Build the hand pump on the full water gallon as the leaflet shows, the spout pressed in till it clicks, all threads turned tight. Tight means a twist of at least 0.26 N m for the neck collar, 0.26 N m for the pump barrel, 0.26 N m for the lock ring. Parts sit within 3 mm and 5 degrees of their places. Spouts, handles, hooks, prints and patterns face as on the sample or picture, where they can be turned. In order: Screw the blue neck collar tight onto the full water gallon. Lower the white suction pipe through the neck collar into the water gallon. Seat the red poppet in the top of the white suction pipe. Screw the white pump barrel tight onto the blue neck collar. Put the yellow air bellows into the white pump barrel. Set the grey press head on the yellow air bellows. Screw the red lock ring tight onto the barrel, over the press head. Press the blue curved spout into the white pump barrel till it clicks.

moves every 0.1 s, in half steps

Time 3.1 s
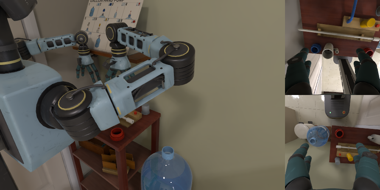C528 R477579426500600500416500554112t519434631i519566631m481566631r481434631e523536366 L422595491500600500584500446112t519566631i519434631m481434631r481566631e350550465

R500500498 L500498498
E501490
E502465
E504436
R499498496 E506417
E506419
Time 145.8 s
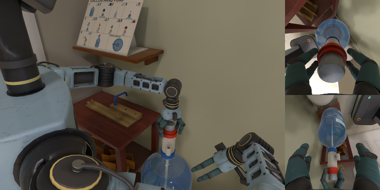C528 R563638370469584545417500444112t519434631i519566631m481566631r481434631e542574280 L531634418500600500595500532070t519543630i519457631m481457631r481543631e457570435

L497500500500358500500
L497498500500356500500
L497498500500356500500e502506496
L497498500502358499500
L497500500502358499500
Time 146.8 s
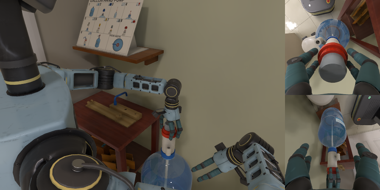C528 R563638370469584545417500444112t519434631i519566631m481566631r481434631e542574280 L531634418500600500463500593070t519543630i519457631m481457631r481543631e456574435

hold
Lt500494500i500505500m500505500r500495500
Lt500501500i500501500m500505500r500499500
Lt500497500i500506500m500506500r500495500
Lt500487499i500519498m500518498r500481498
Lt500478496i500531493m500530493r500468493
Lt500476495i500535491m500533491r500465491
L499498498500508500500
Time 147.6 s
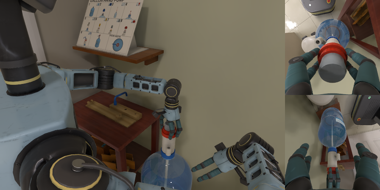C528 R563638370469584545417500444112t519434631i519566631m481566631r481434631e542574280 L531634418500600500463500593059t519537631i519462631m481464631r481537631e456574435

L499498498500544500500m500533491
L498498497500586500500e507488499
L498498497500620500500
L497498500500638500500
L497500500500642500500
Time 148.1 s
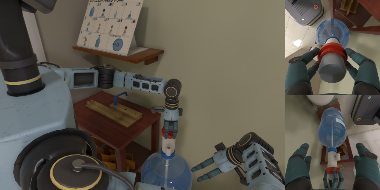C528 R563638370469584545417500444112t519434631i519566631m481566631r481434631e542574280 L531634418500600500517500599058t519537631i519462631m481464631r481537631e457572435

L497498500500640500500
L497498500500614500500
L497498500500586500500
L497498500500562500500
L497498500500552500500e504492499
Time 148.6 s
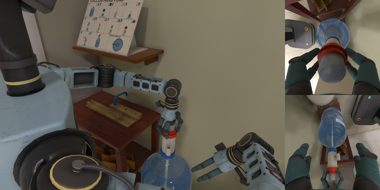C528 R563638370469584545417500444112t519434631i519566631m481566631r481434631e542574280 L531634418500600500580500560058t519537631i519462631m481464631r481537631e457572435

L497498500500548500500
L499498498500548500500
L499498498500548500500
L499498498500546500500
L498498501500538500500
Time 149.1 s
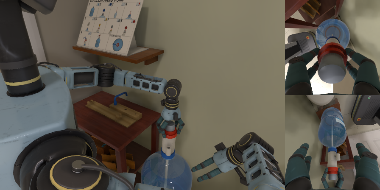C528 R562638370469584545417500444112t519434631i519566631m481566631r481434631e542574280 L531634418499600500595500532058t520537631i519462631m481464631r481536631e457571435

L497498500500498500500
Li501535491m501532491r501468491
Li501535491m501532491r501468491
Li501534491m501532491r501468491
Li501534491m501533491r501468491
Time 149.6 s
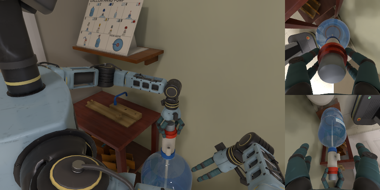C528 R563638370469584545417500444112t519434631i519566631m481566631r481434631e542574280 L531634418499600500594501533058t521536631i519462631m481464631r481536631e457571435

Li501534491m501533491r501468491
L497498500500504500500i502534491m501533491r502468491
L497498500500508500500i502534491m502533491r502468491
Li502534491m502533491r502468491
Li502534491m502533491r502468491
Lt497479496i502535491m502532491r502468491
Li502535491m502532491r502468491
Li502534491m502532491r502468491
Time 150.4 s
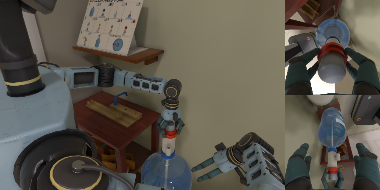C528 R563638370469584545417500444112t519434631i519566631m481566631r481434631e542574280 L531634418499600500595501532058t520536631i519462631m481464631r481536631e457571435

Li502534491m502533491r502468491
Lt499487498i501522496m501520496r501480496
Lt500498500i500504500m500504500r500497500
Lt500502500i500498500m500498500r500502500
Lt500504500i500497500m500496500r500504500
Lt499507500i500494500m500492500r500507500
Lt498507500i500493500m500492500r500508500
Lt498504500i500496500m500495500r500505500
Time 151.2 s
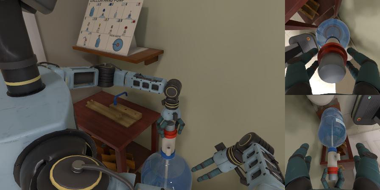C528 R563638370469584545417500444112t519434631i519566631m481566631r481434631e542574280 L531634418499600500595501530072t520544631i519456631m481457631r481543631e457571435

Li500500499m500498500r500502500
L497490500t499502501i500498500m500497500r500503500
L497464500t500502500i500498500
L497434500500494500500
L493402501498480501500
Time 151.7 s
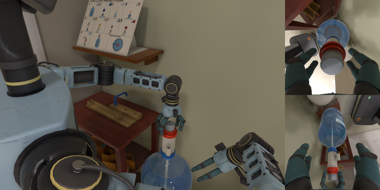C528 R563638370469584545417500444112t519434631i519566631m481566631r481434631e542574280 L531628418500600500595500531078t519547631i519453631m481453631r481547631e457569436

L485396504497456502500t500491500i500510500m500509500r500491500
L475418507494424502500t500487500i500512500m500511500r500489500e486468518
L467450510492396503500t500488500i500511500m500511500r500489500
L461476512491380502500t500488500i500512500m500511500r500489500
L460490514491374502500t500488500i500512500m500512500r500488500
